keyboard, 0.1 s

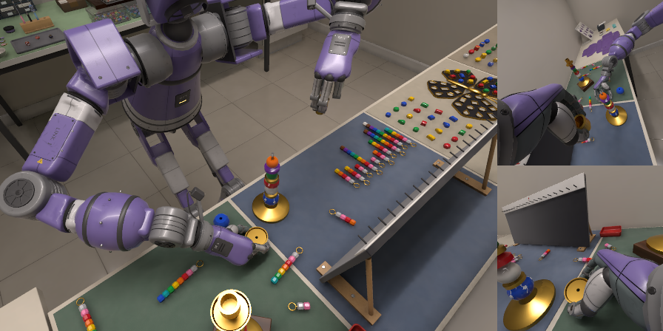R -3 653 360, 47 71 53, 75 0 -66, 33, tips 15 13 124, 15 77 125, 6 45 63, -10 43 56. L 144 380 532, 0 100 0, 36 0 93, 22, tips 15 -28 124, 23 -65 125, 7 -65 125, -11 -43 56. Base. Camera 666, -2 74 68, 100 3 0

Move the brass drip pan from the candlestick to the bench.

R> q1 x14 thumb -1 -6 1 index -1 6 1 L> x15
